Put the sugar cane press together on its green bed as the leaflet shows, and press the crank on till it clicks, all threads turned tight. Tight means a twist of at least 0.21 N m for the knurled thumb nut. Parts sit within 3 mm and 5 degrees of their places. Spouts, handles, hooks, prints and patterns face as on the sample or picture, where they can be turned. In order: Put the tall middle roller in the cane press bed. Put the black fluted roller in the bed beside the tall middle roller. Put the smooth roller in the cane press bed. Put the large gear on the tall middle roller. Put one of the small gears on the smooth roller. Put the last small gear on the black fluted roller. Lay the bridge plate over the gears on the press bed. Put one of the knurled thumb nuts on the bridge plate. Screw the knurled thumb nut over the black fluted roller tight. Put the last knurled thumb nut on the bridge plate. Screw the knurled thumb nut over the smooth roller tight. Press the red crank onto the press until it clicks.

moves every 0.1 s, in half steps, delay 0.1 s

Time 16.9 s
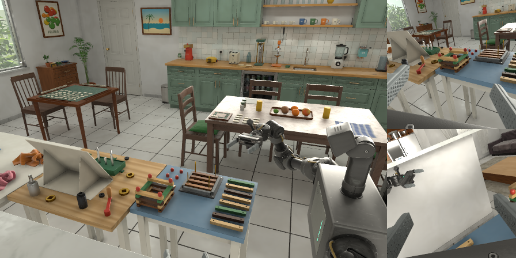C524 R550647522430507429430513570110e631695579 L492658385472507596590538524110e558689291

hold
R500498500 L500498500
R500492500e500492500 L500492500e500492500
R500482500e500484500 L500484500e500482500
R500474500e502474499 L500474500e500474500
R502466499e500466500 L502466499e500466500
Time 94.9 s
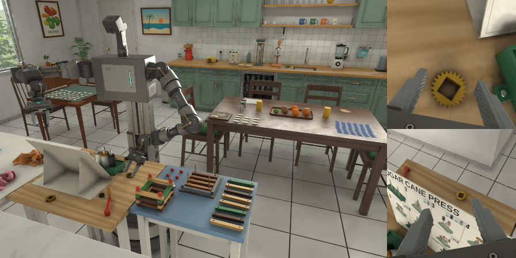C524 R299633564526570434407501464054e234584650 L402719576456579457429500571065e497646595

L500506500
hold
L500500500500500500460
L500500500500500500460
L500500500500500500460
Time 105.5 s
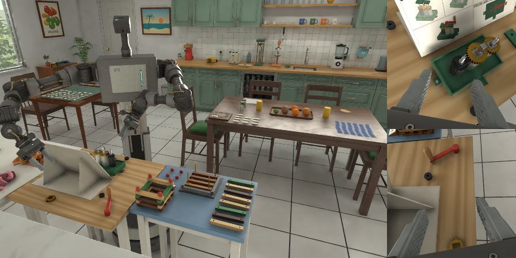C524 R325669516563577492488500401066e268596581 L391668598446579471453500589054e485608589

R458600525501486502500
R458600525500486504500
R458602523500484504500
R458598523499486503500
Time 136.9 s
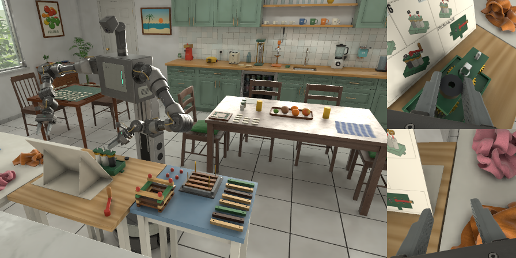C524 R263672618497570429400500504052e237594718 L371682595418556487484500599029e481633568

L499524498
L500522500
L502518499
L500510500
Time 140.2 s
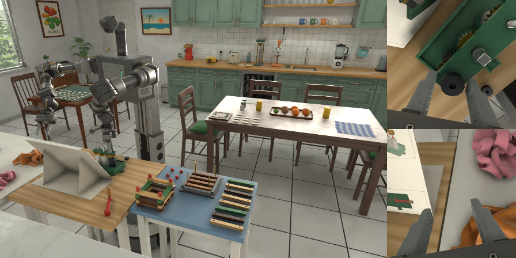C524 R263672618497570429400500504052e237593718 L373688595500600500483500599041e393584548

L500500500500498500500
L500500500500482500500
L500500500500462500500
L500500500500428500500
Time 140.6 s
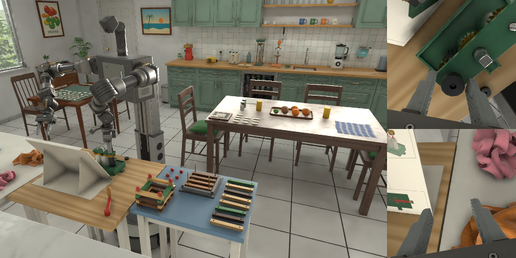C524 R262672618497570429400500504052e237593718 L373688595500600500472500596041e393584548

L500500500500400500500e501504502
L500500500500384500500
L500500500500380500500e502502499
L500500500500376500500
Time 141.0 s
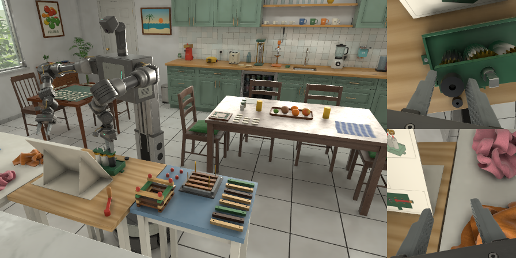C524 R263672618497570429400500504052e237594718 L373688595500600500415500552041e394585548

L500500500498376501500
L500500500498376501500e497500499
L501500502500376500500
L501500502500378500500
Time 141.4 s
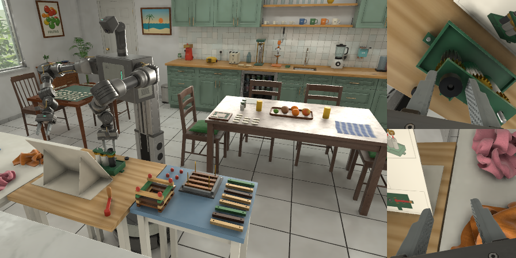C524 R263672618497570429400500504052e237593718 L373688595500600500404500472041e394586548

L503500501500378500500e500502500
L500500500500378500500
L500500500500378500500
L500500500500378500500
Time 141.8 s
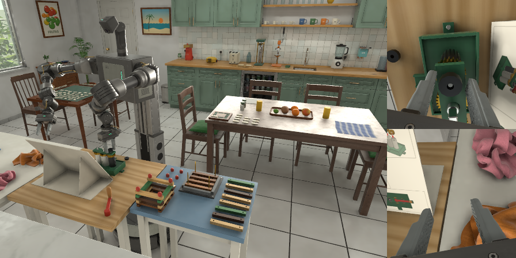C524 R263672618497570429400500504052e237594718 L373688595500600500456500410041e394586548

L500500500500378500500e500500500
L500500500500398500500
L500500500500422500500
L500498500500456500500
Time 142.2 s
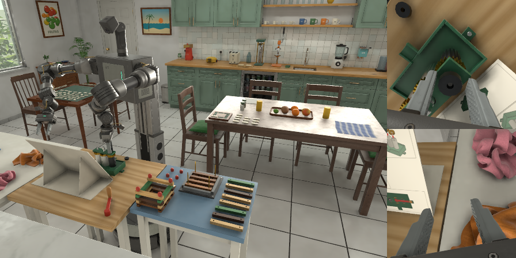C524 R263672618497570429400500504052e237594718 L373688595500600500524500403041e394587548

hold
L502500499500496500500
hold
hold
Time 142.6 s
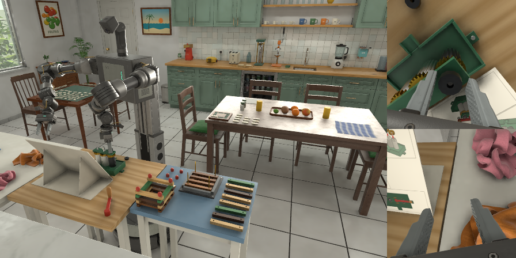C524 R263672618497570429400500504052e237594718 L373688595500600500533500405041e395587548

L499500503
L500500504499500503460
hold
hold
L500500500
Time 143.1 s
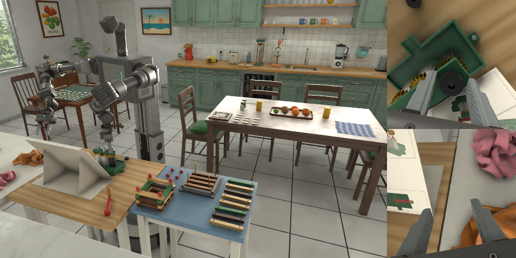C524 R263672618497570429400500504052e237594718 L373688596499600499533500405031e394587548

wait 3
L500504500
L500506500
L500508500
hold
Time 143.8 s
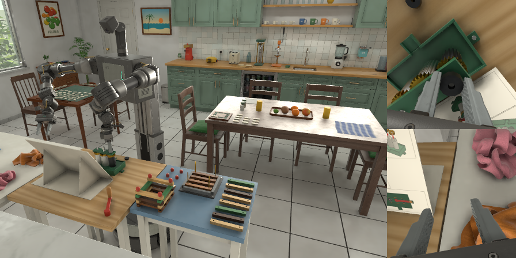C524 R263672618497570429400500504052e237594718 L373688596499600499533500405029e394587548

hold
L500508500502518499500
L500508500502540499500
L500508500500574500500
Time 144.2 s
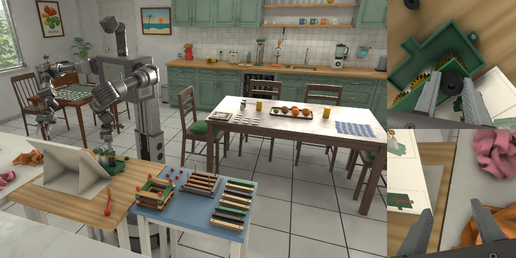C524 R263672618497570429400500504052e237594718 L373688596499600500521500402029e395587548

L500508500500602500500e495500504
L500508500499620498500
L500508500499624498500
L500508500500624500500
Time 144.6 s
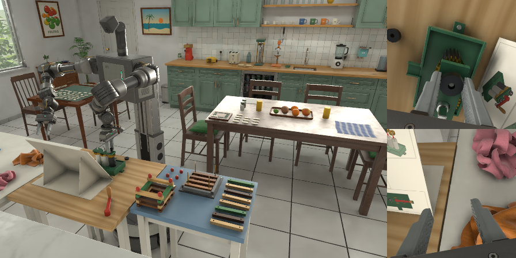C524 R263672618497570429400500504052e237594718 L373688596500600500450500414029e394587548

L500508500500624500500e496500501
L500508500500626500500
L500506500500626500500
L500506500500624500500
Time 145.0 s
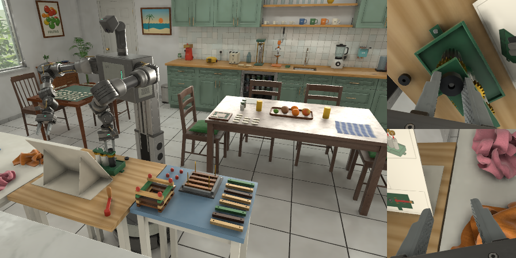C524 R263672618497570429400500504052e237593718 L373688596500600500402500479029e394586548

L500506500500624500500e493502503
L500506500500624500500
L500506500498624501500
L500506500498624501500e496502501
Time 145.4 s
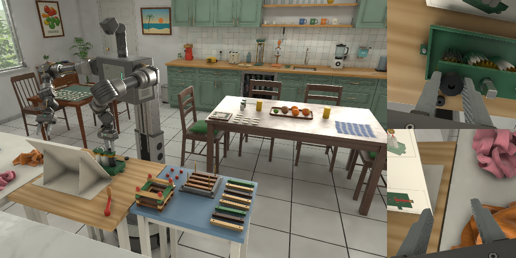C524 R262672618497570429400500504052e237594718 L373688596500600500419500558029e393585548

L500506500500624500500
L500506500500624500500
L500506500500624500500e508518499
L500506500500626500500
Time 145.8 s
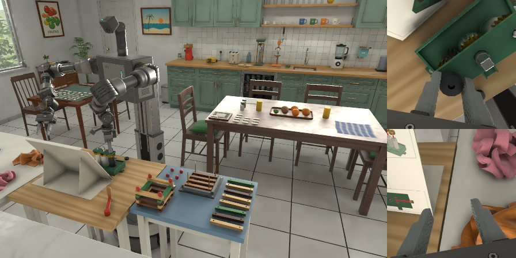C524 R263672618497570429400500504052e237594718 L373689596499600500489500599029e393586548

L500506500500624500500
L500506500498624501500
L500506500498624501500
L500506500500622500500
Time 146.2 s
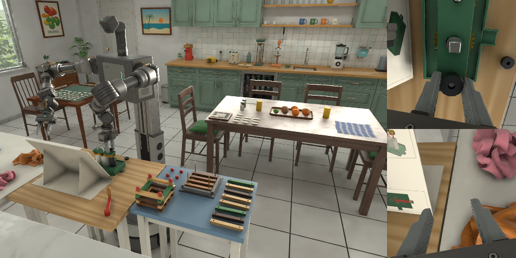C524 R263672618497570429400500504052e237594718 L373689596499600500566500575029e394587548

L500506500500624500500
L500506500498624501500e493498503
L500506500498624501500
L500506500498624501500
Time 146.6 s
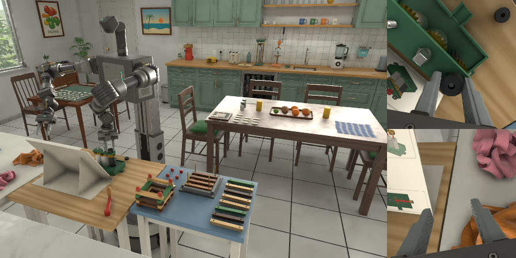C524 R263672618497570429400500504052e237594718 L373689596499600500600501502029e394586548

L500506500500620500500
L500506500500596500500
L500506500500566500510
L500506500500534500500e494498502
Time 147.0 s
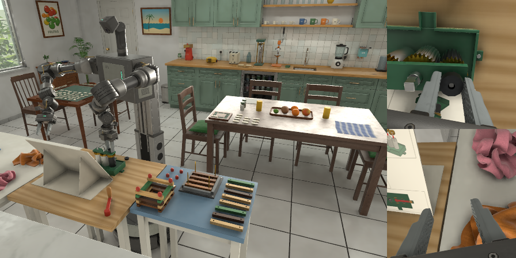C524 R263672618497570429400500504052e237594718 L373689596499600500580501440029e394586548

hold
L500504500
hold
hold
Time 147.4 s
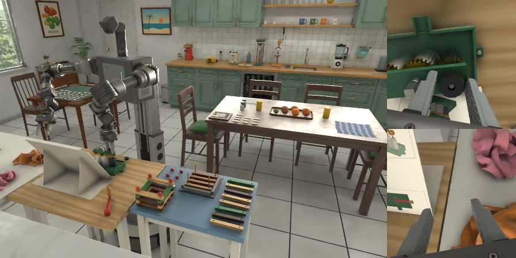C524 R262672618497570429400500504052e237594718 L373689596499600500577501436039e393586548

hold
L500500500500460500500
L500500500500420500500
L500500500500390500500
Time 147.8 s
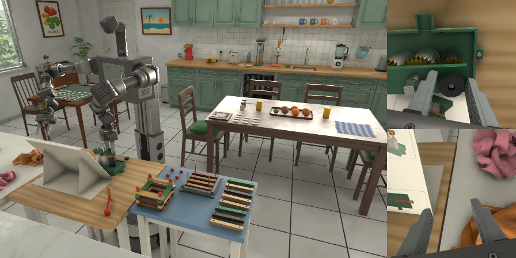C524 R263672618497570429400500504052e237594718 L373689596499600500590501457039e393586548

L500500500500380500500
L503500501500378500500e500502500
L503500501500378500500
L500500500500376500500
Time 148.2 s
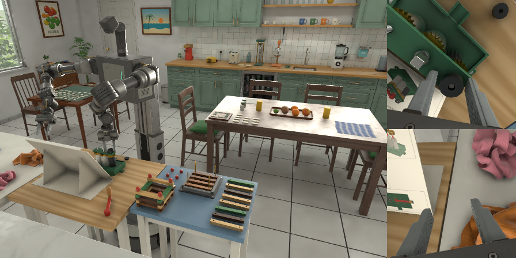C524 R263672618497570429400500504052e237594718 L373689596500600500593500536039e393587548

L500502500500376500500
L500500500500378500500e500502500
L500500500500378500500
L500500500500378500500
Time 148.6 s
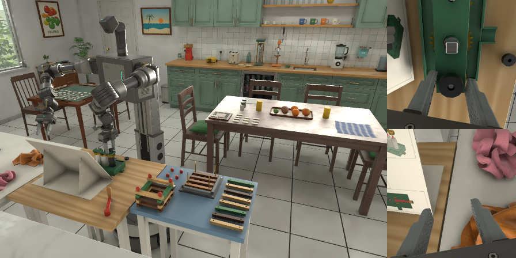C524 R263672618497570429400500504052e237594718 L373689596500600500536500593039e394588548

L500500500500376500500e502502499
L500500500500378500500
L500500500500378500500
L500500500500378500500e501504502
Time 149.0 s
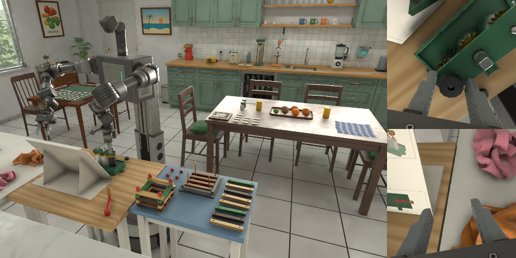C524 R263672618497570429400500504052e237593718 L373689596500600500455500590039e395589548

L501500502500376500500
L501500502500378500500
L501500502500376500500e500502500
L500500500498376501500
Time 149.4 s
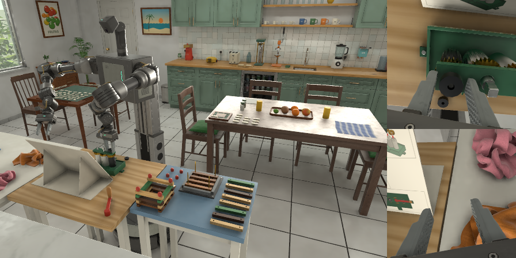C524 R263672618497570429400500504052e237594718 L373689596500600500404500527039e395590548

L499500498498376501500
L500500500500376500500
L502500499500378500500e503500497
L502500499500378500500
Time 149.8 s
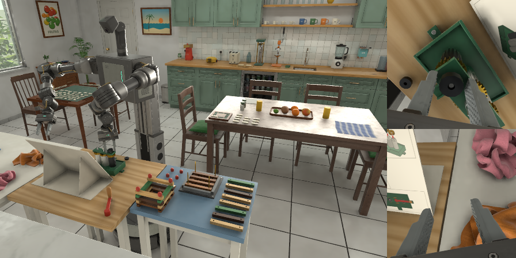C524 R263672618497570429400500504052e237594718 L373689596500600500416500447039e395590548

L500500500500376500500
L500500500501376502500e504502499
L500500500501378502500
L500500500500384500500
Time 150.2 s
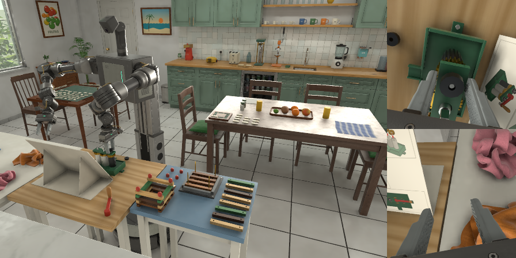C524 R263672618497570429400500504052e237594718 L373689596499600500483500401039e396591547

L500498500500396500500
L500500500500432500500
hold
hold
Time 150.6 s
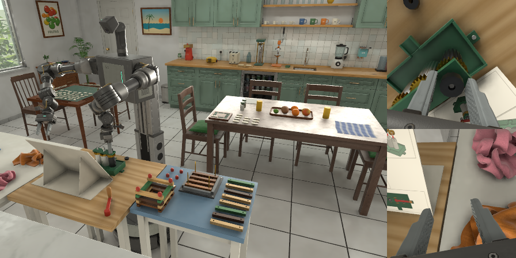C524 R263672618497570429400500504052e237594718 L373689596500600500532500405039e396591547

L500500500500500500461
hold
hold
L501500502
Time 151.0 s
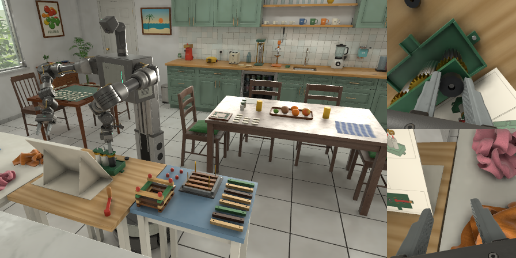C524 R263672618497570429400500504052e237594718 L373689596500600500532500405029e396591547

L501500502500506500500
L501500502500540500500
L501500502500578500500e496494501
L501500502500606500500
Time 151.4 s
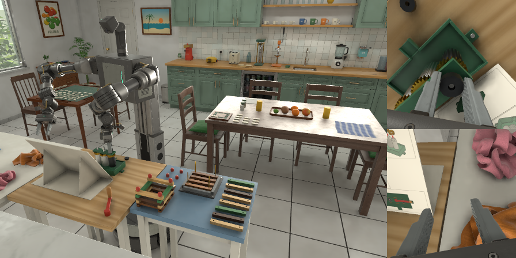C524 R263672618497570429400500504052e237594718 L373689596499600500508500400029e396591547

L501500502500618500500
L501500502500622500500
L500500500500622500500e496492501
L500500500499624498500
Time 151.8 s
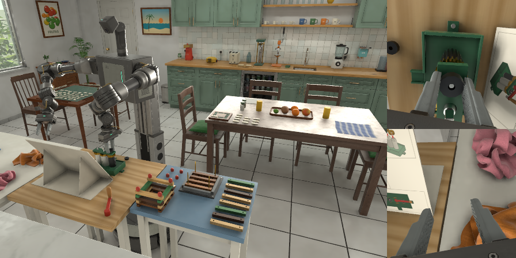C524 R263672618497570429400500504052e237594718 L373689596499600500433500426029e396591547

L500500500499622498500
L500500500500624500500
L500498500500624500500
L500498500500624500500e496492501
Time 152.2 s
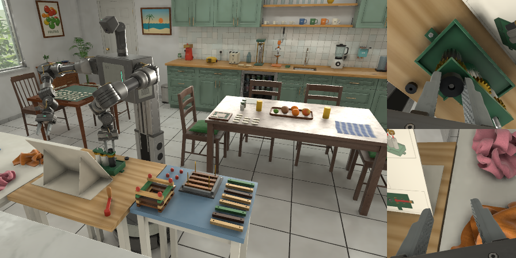C524 R263672618497570429400500504052e237594718 L373689596500600500400500500029e396590547

L500498500500622500500
L500498500498622501500
L500498500498622501500e493494505
L500498500500622500500
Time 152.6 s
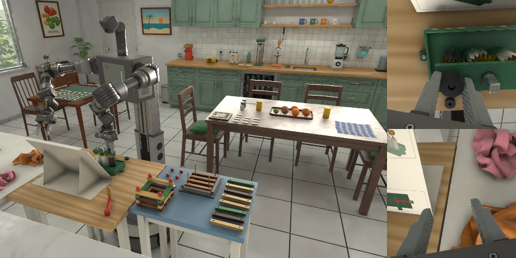C524 R263672618497570429400500504052e237594718 L373689596499600500433500574029e395589548

L500498500500622500500
L500498500498624501500
L498498501498624501500e493492503
L498498501498622501500
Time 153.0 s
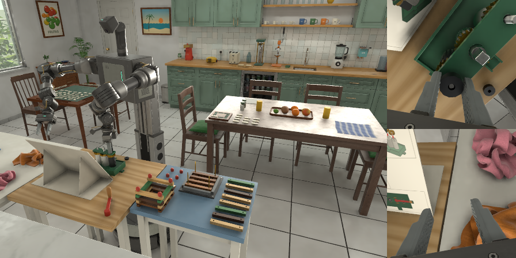C524 R263672618497570429400500504052e237594718 L373690596500600500510500600029e395589548

L498498501498622501500
L498498501498624501500
L498498501498624501500e493492503
L499498503498624501500
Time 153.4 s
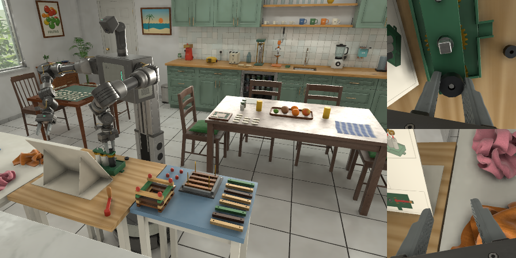C524 R263672618497570429400500504052e237594718 L373690595500600500580500560029e394588548

L499498503498624501500
L499498503500624500500
L501498502500622500500e496492501
L501498502500618500500
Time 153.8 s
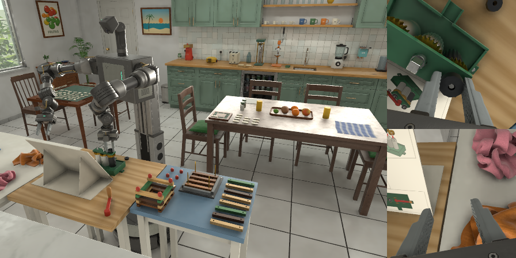C524 R263672618497570429400500504052e237594718 L373690595500600500598500481029e393587548

L501498502500604500510
L501498502500566500500
hold
L501498502500506500500
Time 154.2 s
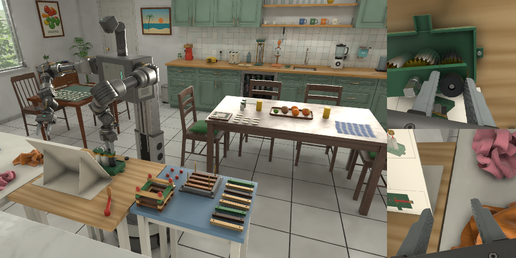C524 R263672618497570429400500504052e237594718 L373689596500600500577500437039e393586548

hold
hold
hold
L502500499500460500500
L502500499500418500500e501502502
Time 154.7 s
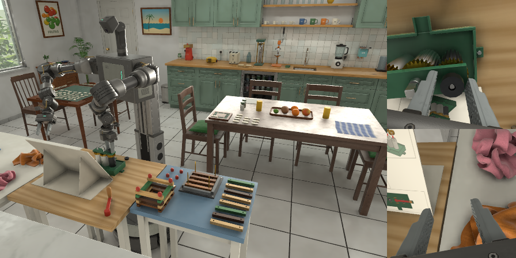C524 R263672618497570429400500504052e237594718 L373689596500600500578500438039e393587548

L500500500500390500500
L500500500500382500500
L500500500500378500500e501500497
L500500500500376500500
